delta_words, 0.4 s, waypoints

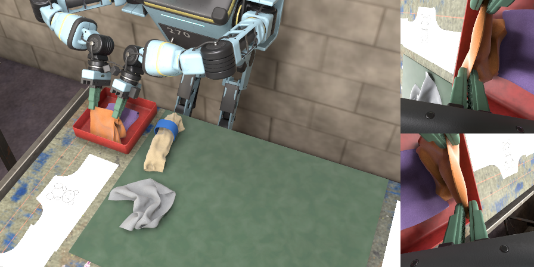R -408 1204 1183, -17 75 -64, -34 -66 -67, 8. L -322 1205 1141, -39 75 -53, 34 65 67, 4. Base. Camera 2158, -3 75 66, 100 3 0

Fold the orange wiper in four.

R right 8 down 7 away 17 tipaway 1 close 4 L right 9 down 6 away 17 tipaway 1 tipright 1 close 4 B500500500
